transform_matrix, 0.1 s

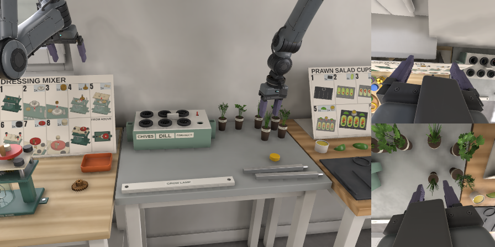R 333 -493 122, 10 3 -99, 25 -97 0, 49. L 356 270 332, 34 0 -94, 0 -100 0, 94. Base. Camera -758 -154 617, 89 -1 -45, 0 -100 1
right matrix: 0.962 0.254 0.104 0.333 0.252 -0.967 0.032 -0.493 0.108 -0.005 -0.994 0.122; gripper: 0.049
left matrix: 0.940 -0.003 0.340 0.356 -0.003 -1.000 -0.001 0.270 0.341 0.000 -0.940 0.332; gripper: 0.094
base: 0.000 0.000 0.000

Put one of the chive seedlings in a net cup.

right matrix: 0.962 0.251 0.105 0.333 0.249 -0.968 0.031 -0.492 0.110 -0.004 -0.994 0.085; gripper: 0.046
left matrix: 0.940 -0.004 0.341 0.356 -0.003 -1.000 -0.001 0.270 0.341 0.000 -0.940 0.332
